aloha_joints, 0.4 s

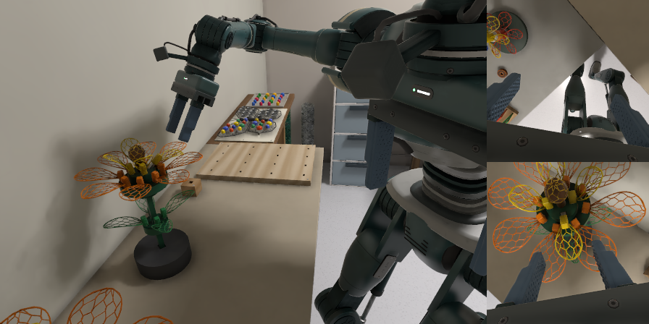R joints 103 64 -90 122 78 -72 -136, 480 -225 286, 52 15 -84, 28 -96 1, 58. L joints -10 133 32 127 134 -77 48, 312 236 345, 0 0 -100, -1 -100 0, 110. Torso joints 435. Base. Camera 512 404 518, -23 -86 -46, -95 30 -9
[-0.173, 2.319, 0.562, 2.219, 2.339, -1.351, 0.838, 1.00, 1.790, 1.117, -1.576, 2.127, 1.362, -1.265, -2.371, 0.52, 0.435, 0.000, 0.000, 0.000]

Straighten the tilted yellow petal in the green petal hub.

[-0.173, 2.319, 0.562, 2.219, 2.339, -1.351, 0.838, 1.00, 1.759, 1.099, -1.590, 2.103, 1.338, -1.237, -2.369, 0.50, 0.435, 0.000, 0.000, 0.000]
